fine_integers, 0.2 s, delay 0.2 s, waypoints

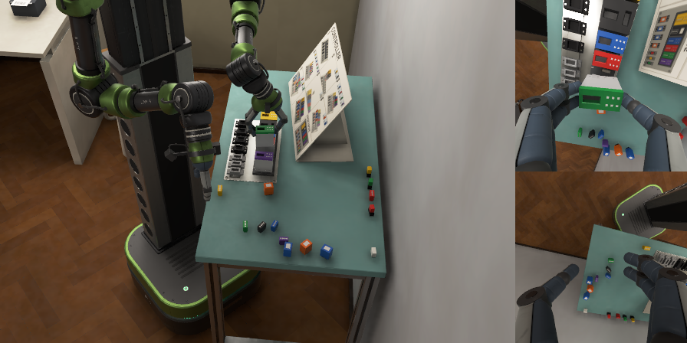R 393 -151 271, 0 0 -100, -91 43 0, 64, tips 0 -41 145, 12 40 146, -12 40 146. L 238 177 157, -1 -3 -100, 60 80 -3, 49, tips 0 33 144, 12 -34 146, -12 -34 146. Base. Camera 1193 -630 1303, -53 43 -73, 63 78 1
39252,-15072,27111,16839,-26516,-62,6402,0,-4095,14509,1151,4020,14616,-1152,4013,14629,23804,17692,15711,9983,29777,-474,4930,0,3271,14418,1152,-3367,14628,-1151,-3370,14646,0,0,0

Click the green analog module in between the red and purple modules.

39266,-15090,27104,16933,-26426,16,6421,0,-4089,14515,1152,3985,14613,-1151,3978,14626,23491,18283,14281,11809,29180,-307,3464,0,-2,13218,1151,-500,13825,-1151,-503,13843,-17,-15,-4
